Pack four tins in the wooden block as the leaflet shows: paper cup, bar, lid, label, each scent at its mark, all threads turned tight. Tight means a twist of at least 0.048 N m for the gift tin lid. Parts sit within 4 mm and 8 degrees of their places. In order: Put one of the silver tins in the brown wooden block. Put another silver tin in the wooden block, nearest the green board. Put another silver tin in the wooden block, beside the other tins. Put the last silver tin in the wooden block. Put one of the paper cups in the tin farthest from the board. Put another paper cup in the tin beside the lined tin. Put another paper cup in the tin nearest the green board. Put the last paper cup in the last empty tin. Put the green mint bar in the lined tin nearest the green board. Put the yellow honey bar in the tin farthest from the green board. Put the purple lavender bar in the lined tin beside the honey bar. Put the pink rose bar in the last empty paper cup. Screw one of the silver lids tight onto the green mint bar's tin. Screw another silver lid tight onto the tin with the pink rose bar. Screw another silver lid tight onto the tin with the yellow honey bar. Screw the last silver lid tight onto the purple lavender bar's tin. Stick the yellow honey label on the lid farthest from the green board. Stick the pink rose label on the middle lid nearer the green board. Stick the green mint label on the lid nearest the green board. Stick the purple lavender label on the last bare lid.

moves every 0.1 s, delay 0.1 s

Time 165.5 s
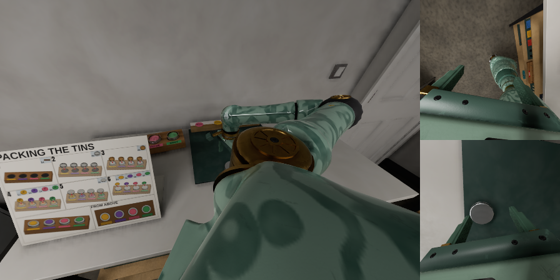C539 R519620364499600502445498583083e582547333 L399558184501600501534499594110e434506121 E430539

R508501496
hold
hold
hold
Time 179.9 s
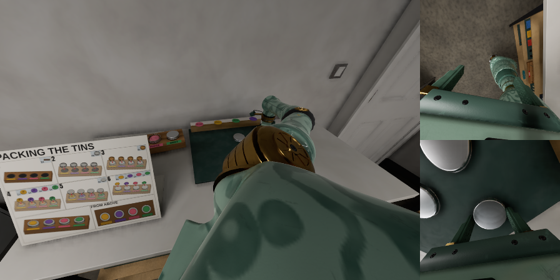C539 R574634417500600500534500594071e566561347 L399558184501600501534499594110e434506121 E430539

R500500500500500500490
R500500500500500500490
R500499500500500500490
hold
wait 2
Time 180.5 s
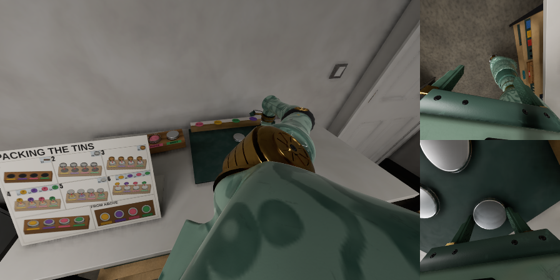C539 R574634417500600500534500594070e566561347 L399558184501600501534499594110e434506121 E430539

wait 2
R500483499
R497464499
R485451498500497500500
R469450496500493500500
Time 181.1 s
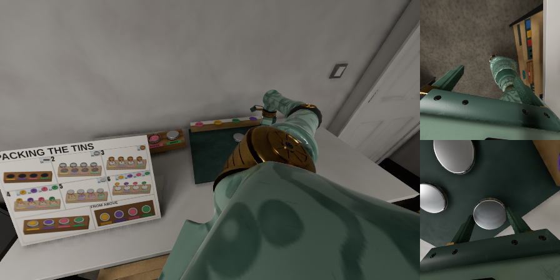C539 R573624417500600500534500594070e569558346 L399557184501600501534499594110e434506121 E430539

R451460494500490500500e508486496
R438474493499487501500
R431486493499483501500
R429494492499480501500
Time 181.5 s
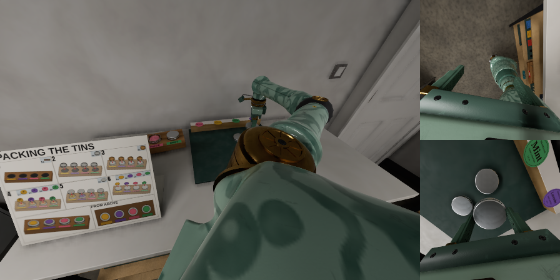C539 R553610414501600501519499598070e572551344 L399558184501600501534499594110e434506121 E430539

R428498492500476500500e482499516
R428499492500473500500e477499519
R428499492500470501500e472499519
R429499492499467501500e468496521
